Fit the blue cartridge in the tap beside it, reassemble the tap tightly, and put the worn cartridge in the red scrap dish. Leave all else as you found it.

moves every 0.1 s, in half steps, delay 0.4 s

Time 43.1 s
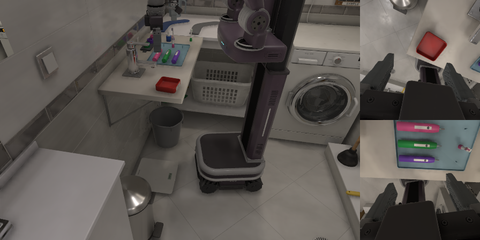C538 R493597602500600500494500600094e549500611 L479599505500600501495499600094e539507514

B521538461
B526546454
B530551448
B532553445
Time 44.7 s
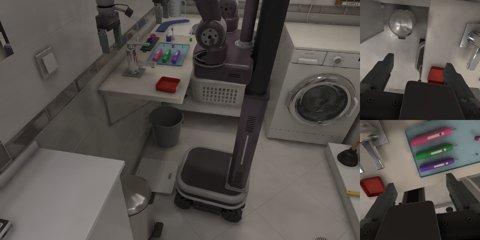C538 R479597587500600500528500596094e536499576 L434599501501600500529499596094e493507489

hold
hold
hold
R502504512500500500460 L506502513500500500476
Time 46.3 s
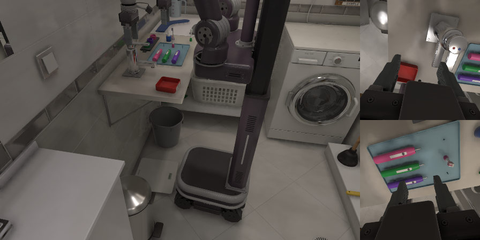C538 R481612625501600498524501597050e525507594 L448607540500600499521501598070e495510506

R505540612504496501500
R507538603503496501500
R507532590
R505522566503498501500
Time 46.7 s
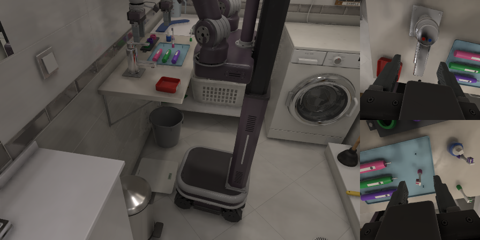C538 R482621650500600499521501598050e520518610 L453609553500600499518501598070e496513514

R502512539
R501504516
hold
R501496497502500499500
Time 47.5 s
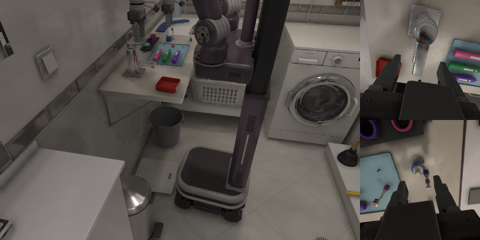C538 R483631675500600499518501598050e518536628 L453609554500600500518500598070e496513514

R503494495 L503498495
hold
hold
hold
R499498498500490500474 L487498500500500500488
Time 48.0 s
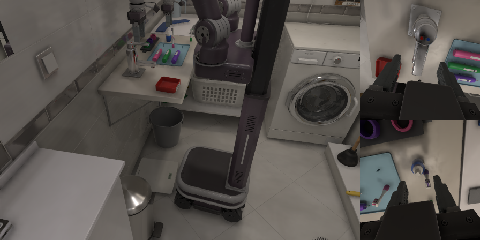C538 R483630675500600500518500598050e518536627 L453609554500600500518500598070e496513514

R497500497500476500500 L472500503
R492502494500456500500 L454504509
R491504492500442500500 L444508510503500501500
R491512492500450500500 L458524508
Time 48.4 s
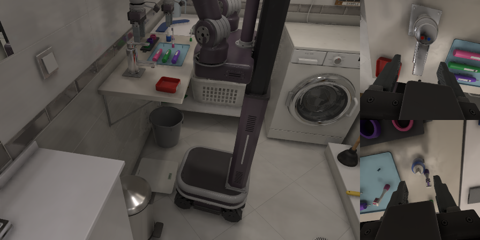C538 R483630675500600500517500598045e518535627 L453609553500600500518500598070e496513514

R494522494501464502500 L478540503
R496540495501480502500 L494542500
R501552496 L501534497
R501544497 L501516497
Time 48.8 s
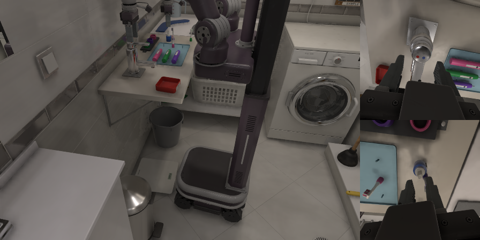C538 R481632674500600499480501598024e517537627 L442612556500600500518500598058e489520517

R501530497502502499476 L501504497500500500460
R501512497 L501498497500500500460
R501502496500500500500 L503498497500500500460
hold
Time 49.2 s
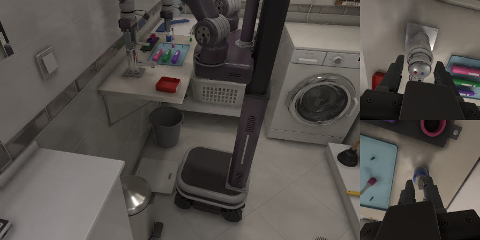C538 R481641673500600499471501596024e516541629 L441619556500600500518500598058e486523519

R501502497
hold
L499498498500500500460
L499498498500500500490
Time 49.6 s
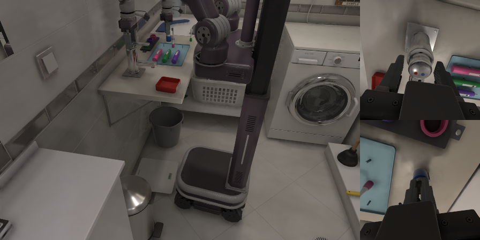C538 R481643673500600500472500596009e515544629 L442619556500600500518500598058e486523519

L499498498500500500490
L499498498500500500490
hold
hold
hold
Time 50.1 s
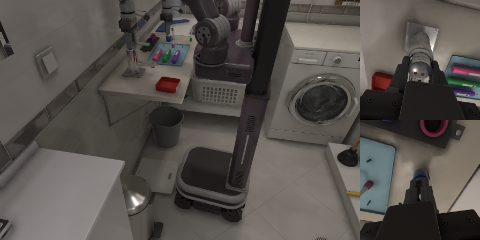C538 R481643673500600500472500596009e515544629 L442619556500600500518500598039e486523519

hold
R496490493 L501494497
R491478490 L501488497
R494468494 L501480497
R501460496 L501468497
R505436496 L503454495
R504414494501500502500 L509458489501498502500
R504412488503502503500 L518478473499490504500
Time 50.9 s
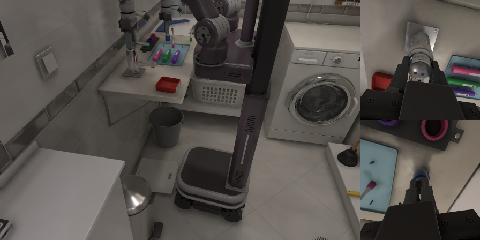C538 R479641673500600500472500596009e514543629 L442619556500600500518500598039e486523519

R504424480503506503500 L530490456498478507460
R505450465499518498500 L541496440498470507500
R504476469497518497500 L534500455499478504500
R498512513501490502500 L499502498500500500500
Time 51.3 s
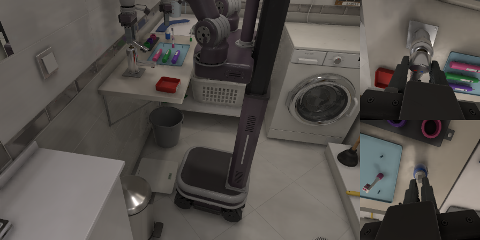C538 R479625672498600501472498596000e518531624 L443612554498600500515500599041e490518516

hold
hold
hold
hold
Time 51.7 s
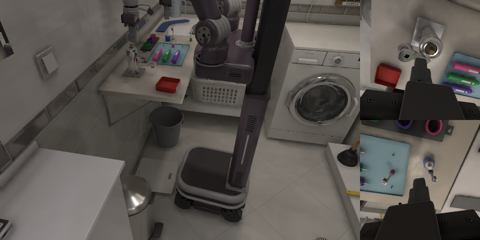C538 R480619669498600502476498597000e519527621 L445611550497600500510501600000e492516514

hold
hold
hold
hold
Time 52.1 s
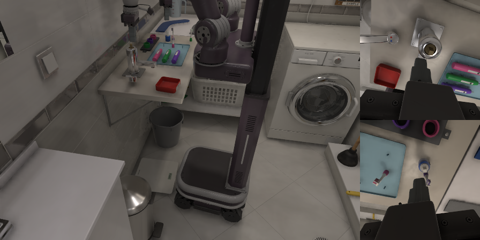C538 R480620670498600502474498596000e519528622 L445611551496600500510501600000e492515514

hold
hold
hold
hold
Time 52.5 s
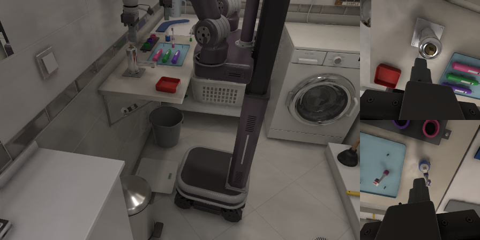C538 R480620671498600502474498596000e519528622 L445611551497600500510501600000e492516514

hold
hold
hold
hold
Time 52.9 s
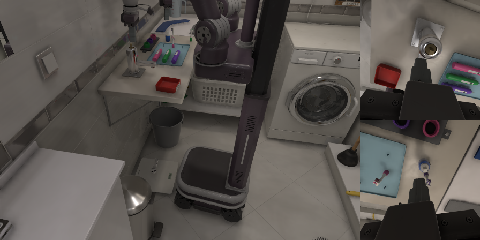C538 R480620670498600502474498596000e519528622 L445611551496600500510501600000e492515514

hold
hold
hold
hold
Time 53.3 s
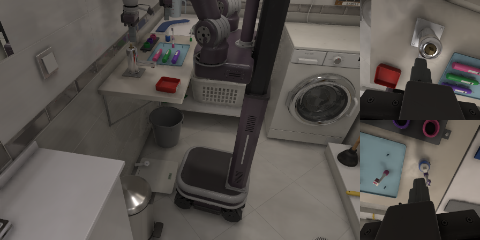C538 R480620670498600502474498596000e519528622 L445611551496600500510501600000e492515514

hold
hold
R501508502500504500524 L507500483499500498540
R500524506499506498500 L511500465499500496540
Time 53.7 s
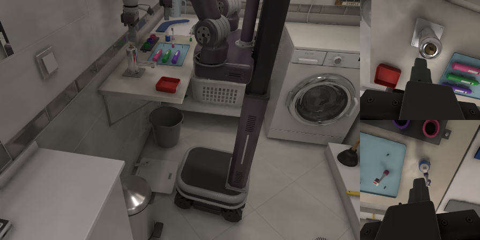C538 R480620670498600502474498596000e519528622 L445611551496600500510501600000e492515514

R499548511499510496500 L518502435500502494540
R499568515499514496500 L526506407499502490540
R499578511499510498500 L531516389498502488540
R501576504 L535522377497504486524
R502556499 L536530374497504486500
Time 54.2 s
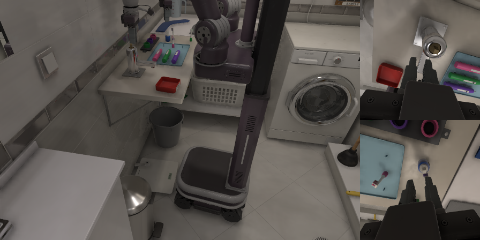C538 R480623671498600501476498597024e518530623 L446611547498600499510501600031e493515512

R502534499 L536534374497504486500
R501516497 L538536372497504484500
L536536374497504484500
L536536374496504487500
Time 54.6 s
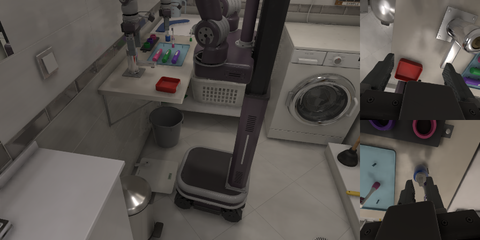C538 R479641674501600500482500598024e514544629 L453615522507600499512500599094e494510499

L536536374496504487500
L535534383496504487500
L529530398496504489500
L522520425496502493500
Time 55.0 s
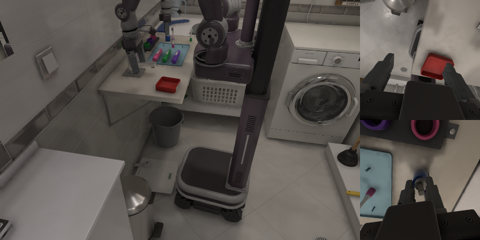C538 R479644674500600500482500598024e514545630 L460622499517599498515499599094e492510490

R502498499500500500476 L514512453496502495500
L508504479
R502498499 L504500492
hold
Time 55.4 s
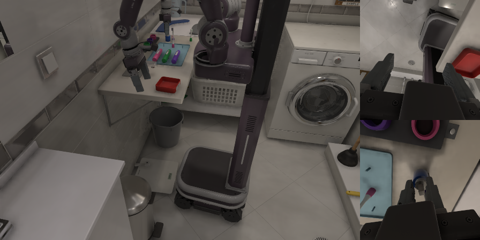C538 R479644674500600500482500598024e514545630 L467630473526597497517499598094e487514477

L501500497
hold
hold
hold
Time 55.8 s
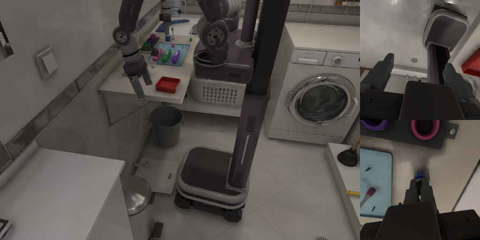C538 R479644674500600500482500598009e514545630 L469631469527596495518500598094e486515476

R495486497
R490474495
R492466494
R499458496
R503432497503500501500
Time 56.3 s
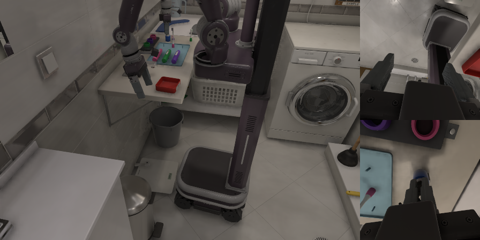C538 R479644674500600500482500598009e514545630 L468631469527596495518500598094e486515476

R504410494503500503500
R506408485503504503500
R506424473503508503500
R504454454497516499500
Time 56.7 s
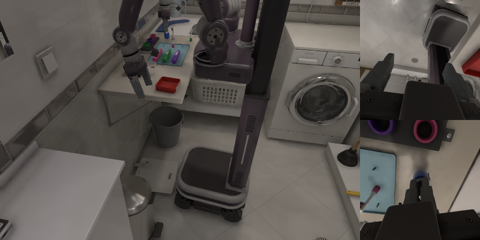C538 R477637674500600501482499598009e514541628 L468631469527596495518500598094e486515476

R505480433492528496500
R508496405495544497500
R513502380497556499500
R515504367498560501500
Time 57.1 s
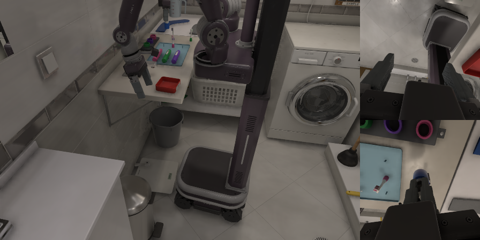C538 R478620671498600504485496599009e518529622 L469631469527596495518500598094e486515476

R516506364498562501500
R517510366498562501500
R515516367498560501500
R513520367496560501500
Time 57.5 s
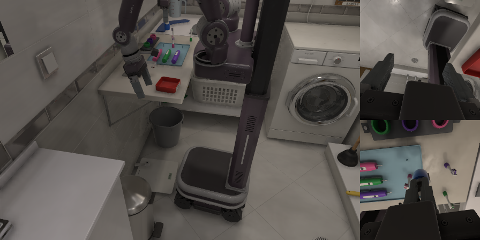C538 R480618652500600501515499599009e520519611 L468631470528596495518500598094e486515476

R515524367496560501500
R515524368496560501500
R515526368498560501500
R515526368498560501500
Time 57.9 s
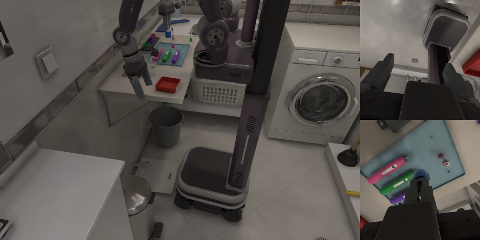C538 R483621620500600502562499579009e522511593 L468631469527596495518500598094e486515476

R514526371496560501500
R512528384496556501500
R511532406496546501500
R508544436496530501500
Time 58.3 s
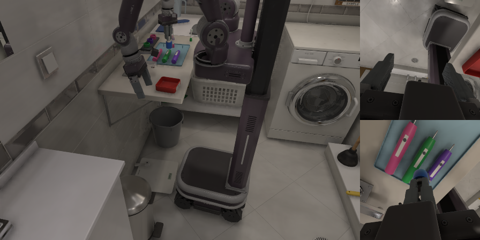C538 R486626596500600502587499550009e522510584 L468631469527596495518500598094e486515476

R507554464498514501500
R503550484498506501500
R501538496
R502526499
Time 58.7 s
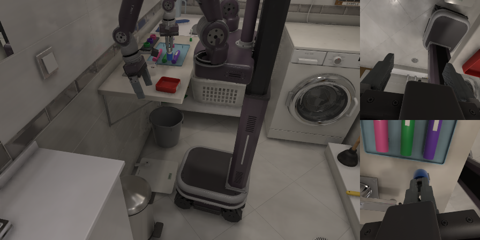C538 R488632572500600501599500512009e518512571 L468631469527596495518500598094e486515476

R503516501
R503508501
hold
hold
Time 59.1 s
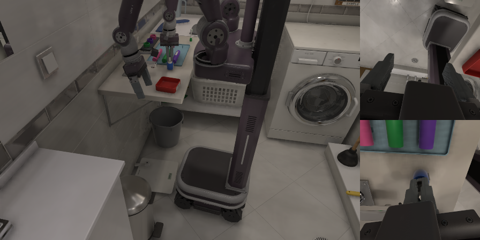C538 R489643567501600500600499505009e510519568 L468631469527596495518500598094e486515476

R503504501502500499510
R503500501500500500515
hold
R503494501
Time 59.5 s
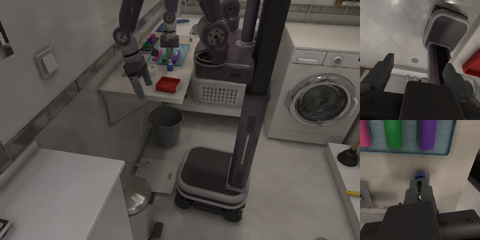C538 R489644567500600500600500505009e510520568 L469631469527596495518500598094e486515476

R503484501
R503470501
R508454510500496500500
R514446523502490499500
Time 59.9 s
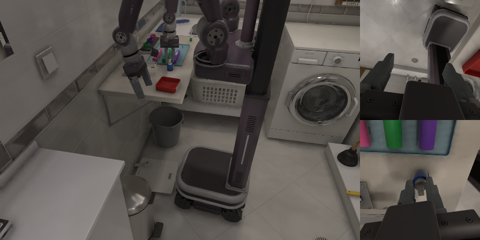C538 R489644567500600500600500505024e510519568 L468631469528596495518500598094e486515476

R523454545502472499500
R535468566500454500500
R547478590500440500500
R554482606502430499500
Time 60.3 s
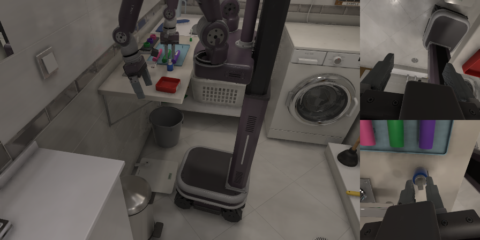C538 R489638567500600500600500506024e515515569 L468631469528596495518500598094e486515476

R559484613501426497500
R559484613501426497500
R559484613504428499500
R560484613504426499500
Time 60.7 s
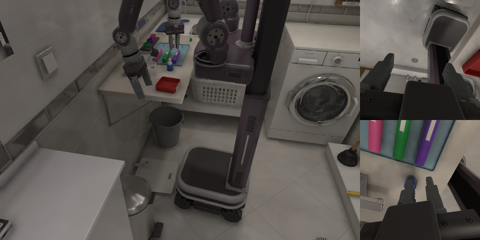C538 R496630581499600500593501536024e524509577 L468631469528596495518500598094e486515476

R555484602504434499500
R547486590504442499500
R534490565503458497500
R523494543503472497500
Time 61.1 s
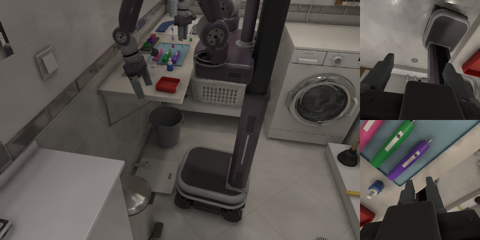C538 R507627605499600499561501579024e533506589 L468631469528596495518500598094e486515476

R513498519
R504498505502496499500
hold
R502498499
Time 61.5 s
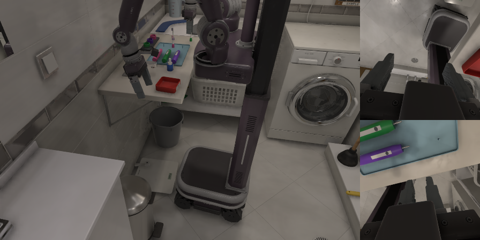C538 R516624623499600499524501597024e539506597 L468631469527596495518500598094e486515476

B499500500
B492500500
B478500500
B464500500
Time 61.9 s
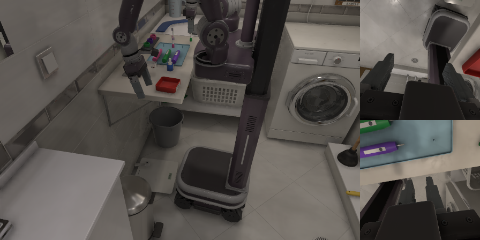C538 R518624626500600500518500598024e539506597 L468631469527596495518500598094e486515476

B452500500
B445500500
B441500500
B445500500
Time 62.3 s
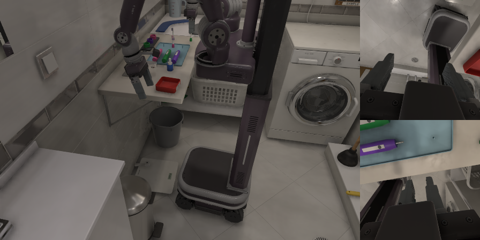C538 R520624625501600500518500598024e544506596 L471632469528596495518500598094e490515475

B453500500
B465500500
B479500500
hold
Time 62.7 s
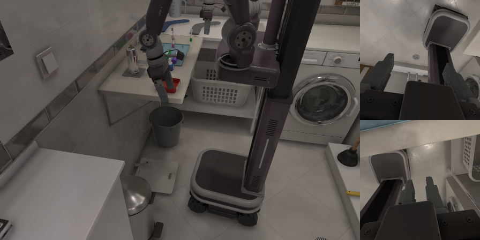C538 R547624617500600500518500598024e571506588 L498631460527596495518500598094e518515467

R492502503
hold
hold
hold
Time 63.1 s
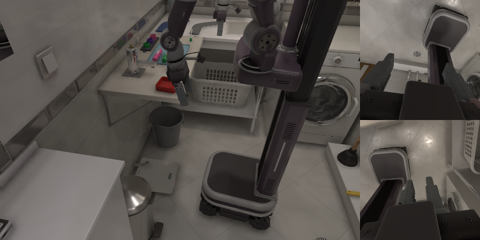C538 R560623613499600500518500598024e580506585 L511631457527596495518500598094e527515464

hold
hold
hold
hold
